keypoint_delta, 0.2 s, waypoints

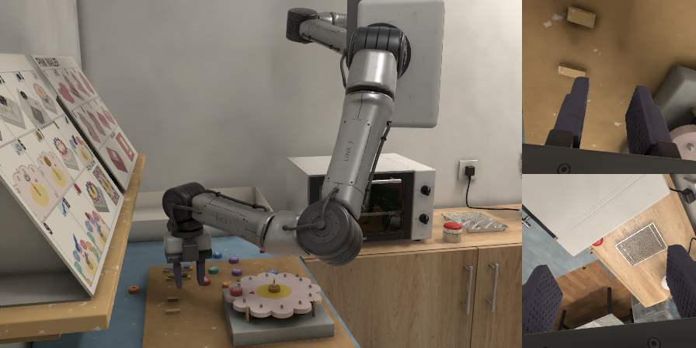R 451 54 1896, 0 100 0, 27 0 96, 94. L -159 461 1057, 1 100 0, 96 -1 27, 36. Base. Camera 542, 0 21 98, 100 1 0

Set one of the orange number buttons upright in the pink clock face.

R500500500 L457514526500500489496499510 B500500500
